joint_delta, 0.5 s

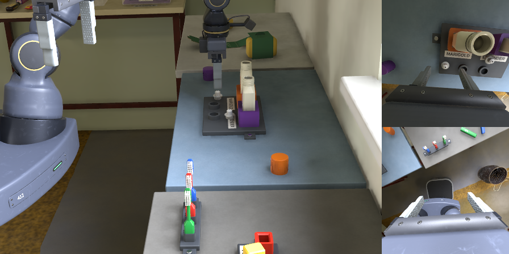R joints -18 10 17 83 -20 99 34, 376 -126 341, 0 0 -100, 0 -100 0, 110. L joints 29 24 -5 89 -17 57 -7, 418 485 70, 0 0 -100, 32 -95 0, 71. Torso joints 487. Camera 906 -937 625, -34 84 -42, 93 35 -4

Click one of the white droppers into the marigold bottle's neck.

L499504497507495489504455
